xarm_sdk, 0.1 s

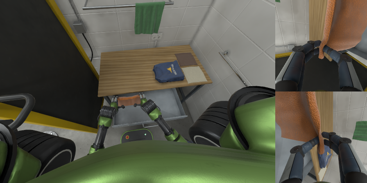R 432 -84 1018, 88 10 -47, 47 -1 88, 2, tips 0 -9 143, 12 9 146, -12 10 145. L 433 128 1018, 87 -11 -47, -48 0 -88, 0, tips 0 10 144, 12 -7 146, -12 -8 146. Base. Head -8 62. Camera 94 -9 1749, 46 -6 -88, -14 -99 0
right.set_servo_cartesian([432.2, -84.1, 1018.4, 118.2, -3.0, 94.9])
right.set_gripper_position(12)
right.move_thumb(0.0, -9.2, 143.2)
right.move_index(11.5, 9.2, 145.5)
right.move_middle(-11.5, 10.1, 145.0)
left.set_servo_cartesian([432.9, 128.2, 1018.0, -118.3, -2.9, -95.5])
left.set_gripper_position(1)
left.move_thumb(0.0, 9.7, 143.6)
left.move_index(11.5, -7.5, 146.2)
left.move_middle(-11.5, -7.6, 145.7)
base.move(0.0, 0.0, 0.0)
head.move(-7.9, 62.0)

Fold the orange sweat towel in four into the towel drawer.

right.set_servo_cartesian([392.5, -84.7, 965.3, 123.3, -3.1, 94.6])
right.set_gripper_position(0)
right.move_thumb(0.0, 1.2, 138.4)
right.move_index(11.5, -0.3, 141.6)
right.move_middle(-11.5, 1.7, 141.6)
left.set_servo_cartesian([392.4, 128.8, 966.0, -123.4, -3.1, -95.3])
left.set_gripper_position(0)
left.move_thumb(0.0, -2.4, 138.3)
left.move_index(11.5, 3.8, 141.3)
left.move_middle(-11.5, 2.4, 141.5)
base.move(-0.2, 0.0, 0.0)
